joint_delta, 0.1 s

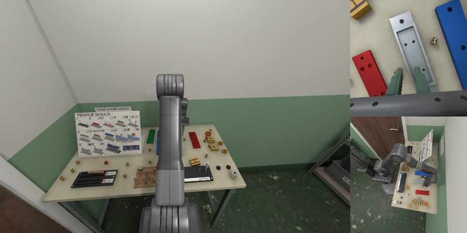R joints 4 51 68 2 76 11, 590 -92 73, -26 6 -96, 27 96 -2, 22. Torso joints 418. Base. Camera -79 -7 678, 83 -6 -56, -7 -100 0

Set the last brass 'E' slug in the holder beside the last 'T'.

R527530456490522434500 B500500500
